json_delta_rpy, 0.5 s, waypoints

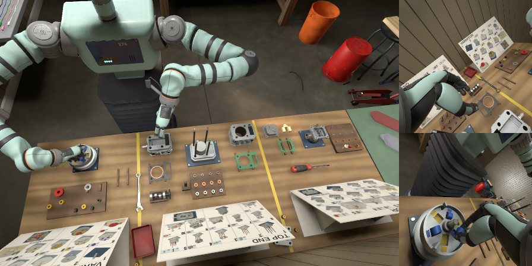R 404 -224 87, 0 0 -100, -52 86 0, 4, tips 13 27 104, 13 48 105, 5 38 53. L 407 135 279, -5 -26 -97, -98 17 0, 30, tips 13 -18 105, 18 -61 105, 4 -60 105. Base. Camera 775 202 965, -43 10 -89, 14 99 5

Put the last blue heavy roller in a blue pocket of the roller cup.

{"right": {"position": {"x": 0.4, "y": 0.1, "z": -11.9}, "rotation": {"roll": -0.1, "pitch": 0.0, "yaw": 0.1}, "grip": 0.00, "thumb": {"thumb_x": 0.7, "thumb_y": 13.0, "thumb_z": -4.2}, "index": {"index_x": 2.2, "index_y": -13.7, "index_z": -5.2}, "middle": {"middle_x": 0.0, "middle_y": -0.5, "middle_z": 0.2}}, "left": {"position": {"x": -0.3, "y": -0.4, "z": 0.1}, "rotation": {"roll": -0.4, "pitch": -0.6, "yaw": -0.3}, "thumb": {"thumb_x": -0.2, "thumb_y": 0.0, "thumb_z": 0.0}, "index": {"index_x": 0.0, "index_y": 0.3, "index_z": 0.1}, "middle": {"middle_x": 0.0, "middle_y": -0.7, "middle_z": 0.2}}, "base": {"forward": 0.0, "left": -0.5, "turn_left": 0.0}}
